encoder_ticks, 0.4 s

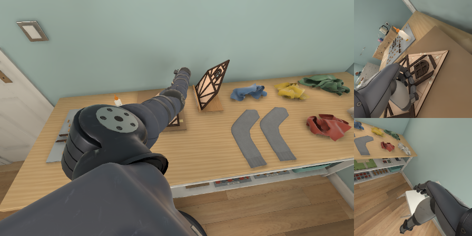R joints 70 122 -48 121 109 -69 6, 324 -487 409, 0 0 -100, 100 0 0, 96, tips 15 -12 123, 21 106 124, 4 106 125, -13 107 122, -28 104 102. L joints 52 27 49 25 -57 -105 110, 407 619 19, -11 -15 -98, 94 -33 -5, 0, tips 18 -35 106, 19 -55 108, 7 -44 68, -10 -41 61, -22 -40 55. Torso joints 746. Base. Head 55 50. Camera 95 63 653, 37 52 -77, 82 -58 0
2846,3435,1502,3421,3284,1268,2115,96,15,-12,123,21,106,124,4,106,125,-13,107,122,-28,104,102,2641,2360,2600,2335,1400,853,3304,0,18,-35,106,19,-55,108,7,-44,68,-10,-41,61,-22,-40,55,746,0,0,2048,2672,2617

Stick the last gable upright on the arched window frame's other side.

2846,3435,1502,3422,3284,1268,2116,96,15,-12,123,21,106,124,4,106,125,-13,107,122,-28,104,102,2557,2298,2585,2525,1402,856,3191,0,18,-37,105,20,-53,107,7,-44,68,-10,-41,61,-21,-40,55,747,0,0,2048,2670,2617
